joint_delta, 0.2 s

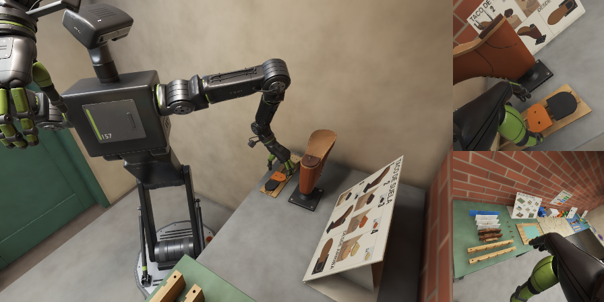R joints 134 9 -81 79 -85 101 -109, 425 34 607, 0 0 -100, 100 0 0, 96, tips 15 -12 123, 21 106 124, 4 106 125, -13 107 122, -28 104 102. L joints 145 77 98 111 126 64 17, 23 579 57, 2 -1 -100, -68 -74 -1, 74, tips 15 -2 124, 24 -91 126, 6 -91 126, -10 -40 66, -21 -39 59. Torso joints 470. Base. Camera 831 333 781, -82 2 -58, 9 99 -10

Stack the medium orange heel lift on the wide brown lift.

L505533515468505484482499t500499500i500500500m500500500r500500500l501500500 B500500500
